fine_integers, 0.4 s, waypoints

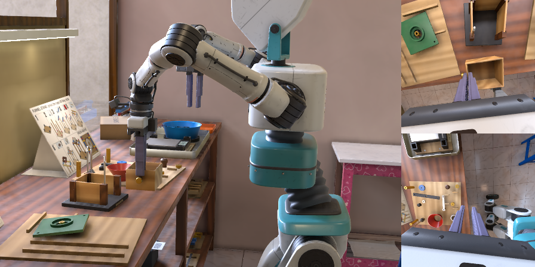R 369 -370 273, 0 0 -100, -97 24 0, 22. L 452 116 137, 0 1 -100, -1 -100 0, 4. Base. Camera 70 1720 573, 13 -97 -19, -99 -13 3
36948,-37000,27330,-19320,24754,-6,2215,45178,11645,13731,-31365,188,49,362,0,0,0

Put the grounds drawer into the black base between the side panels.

36964,-36970,27348,-19319,24760,0,2215,45001,9196,13031,-30665,-6775,75,0,7,-1,0
